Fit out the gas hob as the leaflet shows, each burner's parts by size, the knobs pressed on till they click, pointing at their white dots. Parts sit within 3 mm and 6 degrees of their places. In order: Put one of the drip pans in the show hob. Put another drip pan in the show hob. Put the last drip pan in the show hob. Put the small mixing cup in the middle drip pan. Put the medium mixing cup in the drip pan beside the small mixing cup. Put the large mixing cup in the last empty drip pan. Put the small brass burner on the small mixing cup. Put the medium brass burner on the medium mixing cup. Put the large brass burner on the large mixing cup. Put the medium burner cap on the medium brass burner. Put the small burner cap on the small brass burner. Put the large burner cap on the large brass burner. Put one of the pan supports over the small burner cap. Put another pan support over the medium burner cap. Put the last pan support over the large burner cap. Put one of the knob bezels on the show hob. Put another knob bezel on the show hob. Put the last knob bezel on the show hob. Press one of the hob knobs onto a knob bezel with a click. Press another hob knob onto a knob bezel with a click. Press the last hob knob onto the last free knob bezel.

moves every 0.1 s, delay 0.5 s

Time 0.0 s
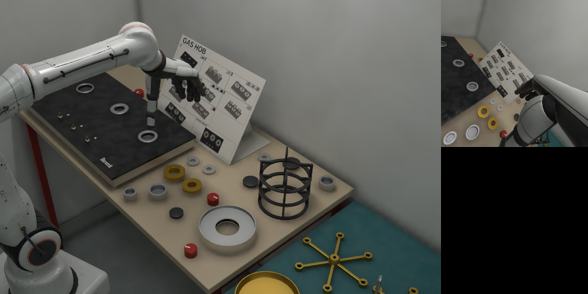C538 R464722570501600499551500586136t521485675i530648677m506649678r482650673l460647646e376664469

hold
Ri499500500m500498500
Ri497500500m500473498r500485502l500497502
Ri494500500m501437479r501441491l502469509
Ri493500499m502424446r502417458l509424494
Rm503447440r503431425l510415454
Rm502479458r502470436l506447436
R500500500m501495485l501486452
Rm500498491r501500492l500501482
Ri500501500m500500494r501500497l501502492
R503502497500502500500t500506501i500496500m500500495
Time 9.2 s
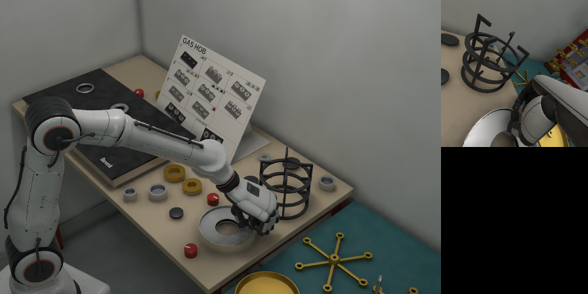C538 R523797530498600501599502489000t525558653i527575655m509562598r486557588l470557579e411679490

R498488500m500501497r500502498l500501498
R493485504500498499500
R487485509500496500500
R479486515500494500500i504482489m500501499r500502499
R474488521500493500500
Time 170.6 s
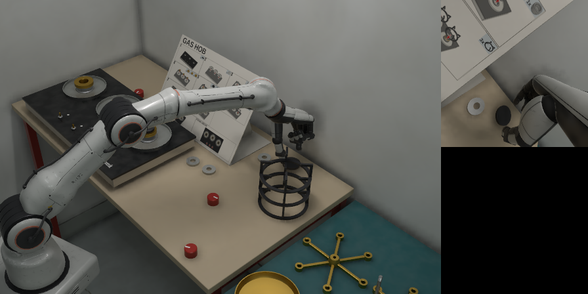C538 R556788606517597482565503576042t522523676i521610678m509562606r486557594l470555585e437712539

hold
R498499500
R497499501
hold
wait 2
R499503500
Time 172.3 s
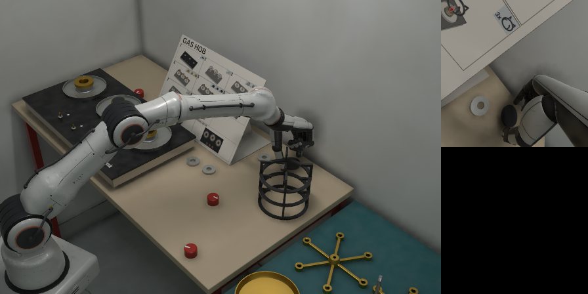C538 R556796607518597482565502576042t522523676i521610678m509562606r486557594l470555585e438714540

Rt500509500i500492500
Rt500511500i500488500
Rt500503500i500497500m500500499r500500499l500500499
Rt500506499i501495499m500500496r500500496l500500497
Ri501494499m500499495l501501496
Rt501508499i501492499m500500495r500500496l501501496
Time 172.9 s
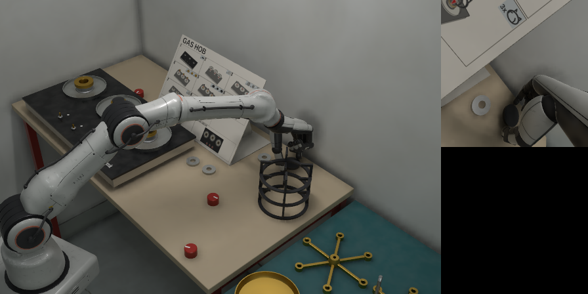C538 R556797607518597482565502576041t522524677i521610678m509562606r486557594l470555585e438714540

Rm500500495r500500496l501501496
Rm500500496r500500496
Rm500500496r500501496l501501497
Rt500507499m500500496r500501496l500501497
R498498500m500500496r500501496l500501497
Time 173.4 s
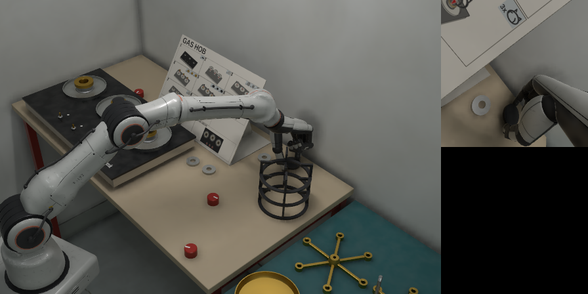C538 R556797607518597482565502576031t521530677i522605678m509562602r486557591l470556582e438714540

R498491500m500500496r499501496l500501497
R497483499
R493472497m500501497r499502498l500501498
R487467495
R476463492m500502498r500502499
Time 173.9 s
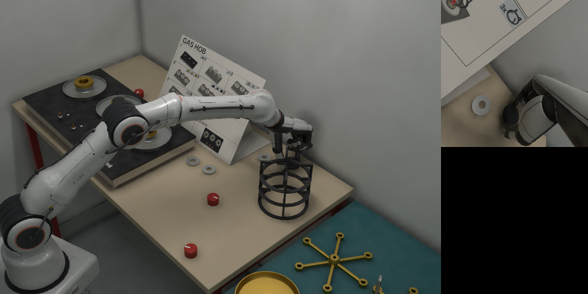C538 R556797607518597482565502576031t522530677i522604678m509562595r486558585l470558576e438714540

R465464488500499501500
R453467486500498501500
R444474486500497501500
R437482488499496501500
R435489491499495501500
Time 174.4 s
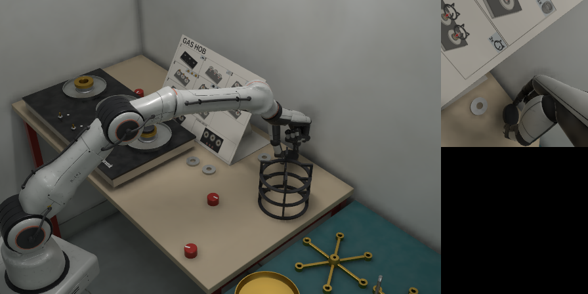C538 R553787606518597482565502576032t521530677i522604678m509563590r486559580l469559573e434709539

R434494497499495502500
R434495502499495502500
R434495508499495502500
R436495513499496502500
R437496519499496502500
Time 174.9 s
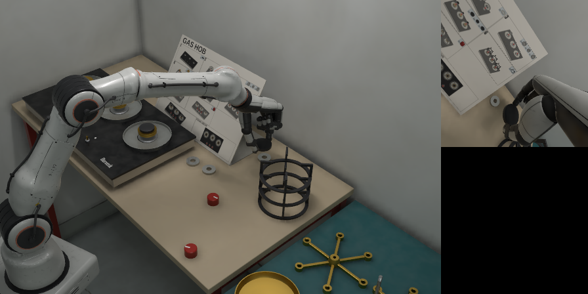C538 R528772599520597484562500579032t521530677i522604678m509564589r486560580l469559573e412687528

R439496525499495502500
R442495530499495502500
R444495534500495502500
R446495537500495502500
R448496540500495502500
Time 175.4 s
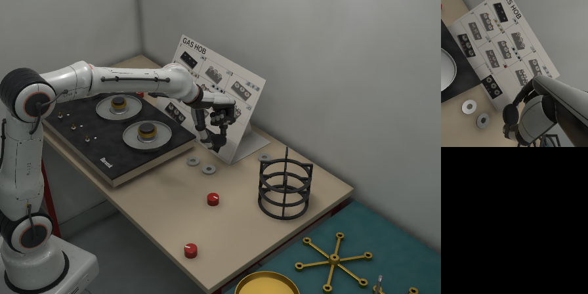C538 R493769602522597486554500584032t521530677i522604678m509564589r486560580l469559573e389677517

R450496544500495501500
R452496545500495501500
R455496545500495502500
R455495547501495501500
R455495548501495501500
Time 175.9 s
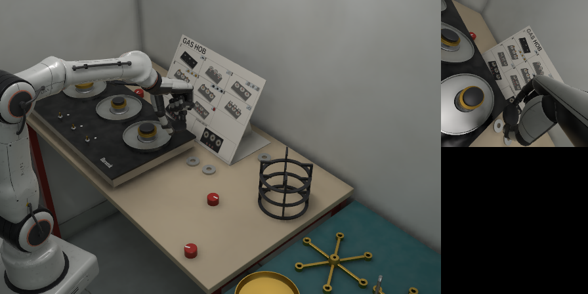C538 R462767619522597487547501589032t521530677i522604678m509564589r486560580l469559573e380676513

R457495547501495501500
R457495548501495501500
R457495547501495501500
R456495547501495501500
R456495546502495500500t501507499i500493499r499501499
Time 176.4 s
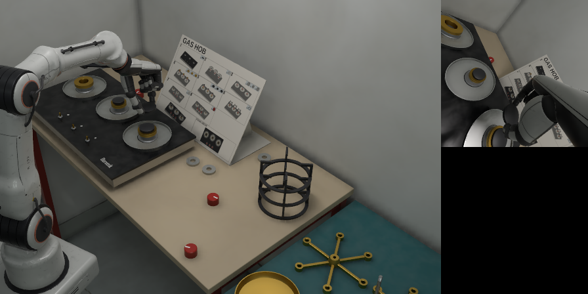C538 R436765644523597488538502592032t521530677i522604678m509564589r486560580l469559573e381678524

R455495545502495500500
R454496542501495501500
R454499540501495501500
R455503537502495500500
R459507530502495500500
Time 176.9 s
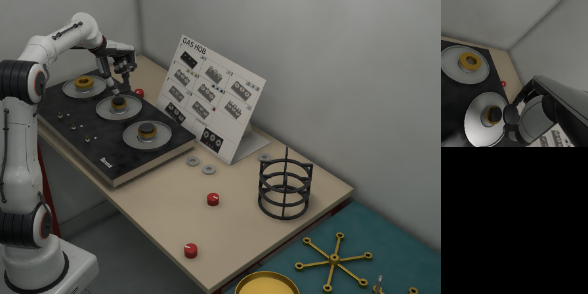C538 R412763671523597489530503595032t521530677i522604678m509564589r486560580l469559573e379684543

R464510523
R474512516501498501500
R483512510501498501500
R491510505
R496506502502499500500
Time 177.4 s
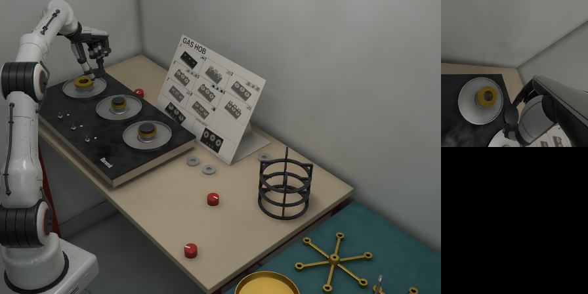C538 R387763694524597492522503598032t522530677i521604678m509564589r485561580l469559572e372697562

R498504500501499500500
hold
R500499499
hold
hold
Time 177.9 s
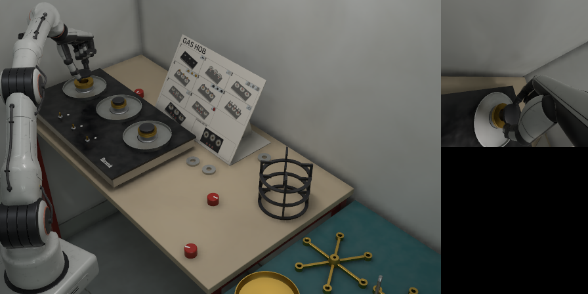C538 R374770703524597493518502598032t522530677i521604678m509564589r485561580l469559572e367705570

hold
R501499498
R502499497
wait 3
R500499499
R500501499
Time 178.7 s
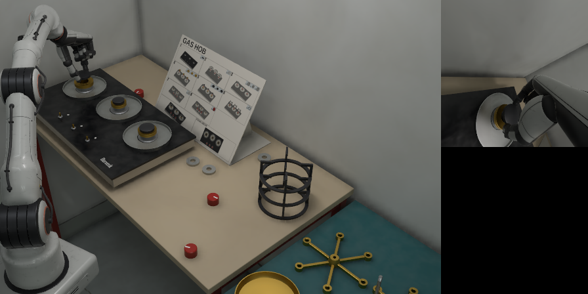C538 R373771703524597494517502599032t522530677i521604678m509564589r485561580l469559572e367705570

R500503499500500501500t499507499i501493499
R501504499
R501503499
R500503499
R500503498
R500504498
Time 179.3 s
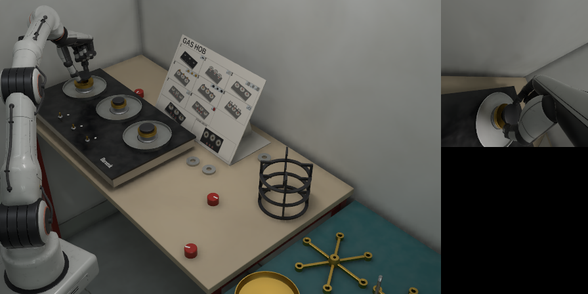C538 R374771703524597494517502599032t522530677i521604678m509564589r485561580l469559572e367705570

R500503499t500504499i501496499
Rt500501500i500499500
Rt500499500i500501500
Rt500499500i500502500
Rt500498500i500502500
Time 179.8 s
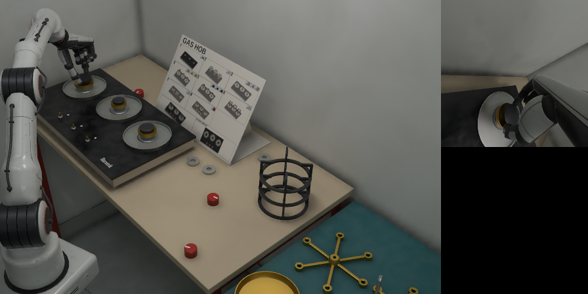C538 R374774703524597494517502599032t521530677i521604678m509564589r485561580l469559572e368705570

Rt500497500i500503500
Rt500496500i500502500m500498507r500499502l501497504
Rm500497510r501497509l501496505
Rm500498511r501498506l500499506
Rm500500509l500499504
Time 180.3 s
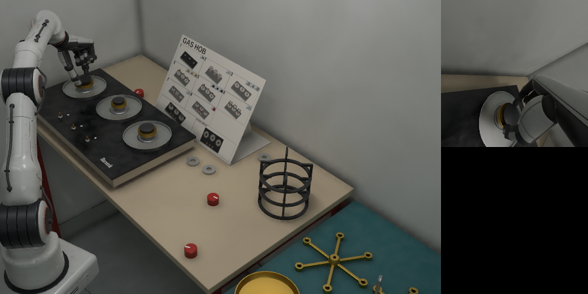C538 R374775703524597494517502599034t521529677i521605678m509564589r485561580l469559572e368705571

Rm500501506r500500503l501500502
Rm500501504l501500502
Rl501500502
Rr499500503l500500502
Rl500500503
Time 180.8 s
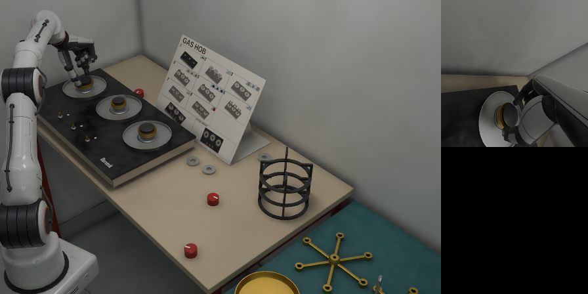C538 R374775703524597494517502599038t521525677i521608678m509561599r486558587l469556578e368705571

R501494498r500500503
R501485498l501500502
R500479499r500499502
R500480499
R500487498
hold
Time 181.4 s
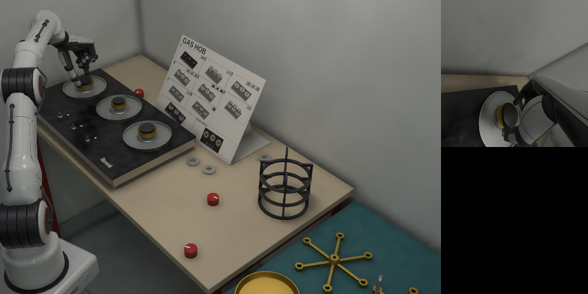C538 R374775703524597494517502599039t521525677i521608678m509562605r486558591l469556582e368705571

hold
hold
Rt500498500i500504500m500500501
R500498499t500482501i500523497m499506514r500500504l500499501
Rt498460498i503550488m497531542r498512536l500499520
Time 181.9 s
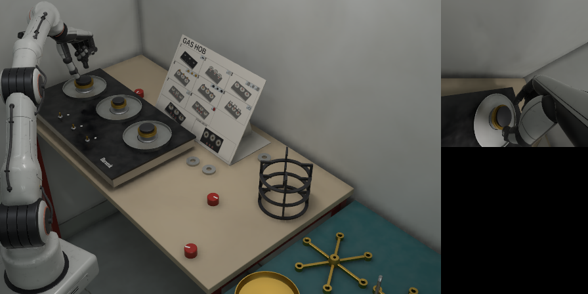C538 R374767703524597494517502599039t521525677i521608678m509562605r486557594l470556584e368705570

Rt498439484i507558479m496583551r495559563l496524554
Rt500444473i508546476m498608525r495612547l489583557
Rt501465476m500587498r499603514l484620509
Rt501483486i502513490m501538488r501561489l491590480
Ri501507495m500513494r502520491l499538474
Rt501497496m500505498r500513492l501511487
